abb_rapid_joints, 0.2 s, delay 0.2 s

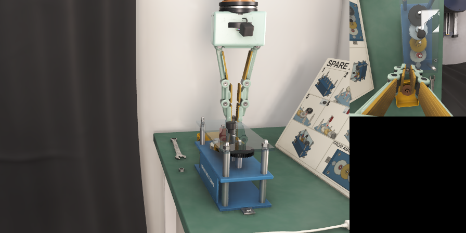R joints 44 52 76 0 52 148, 706 -651 151, 0 0 -100, 20 98 0, 13. Torso joints 202. Base. Camera -143 -348 370, 95 -17 -25, -18 -98 0
MoveAbsJ [43.9,52.2,75.7,-0.1,52.3,147.5], vmax, fine, tool0;
g_MoveTo 12.6;
Set_torso [202.0];
Set_base [0.0,0.0,0.0];

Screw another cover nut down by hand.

MoveAbsJ [43.9,52.3,75.5,0.0,52.5,154.3], vmax, fine, tool0;
g_MoveTo 24.2;
Set_base [0.1,0.0,0.0];
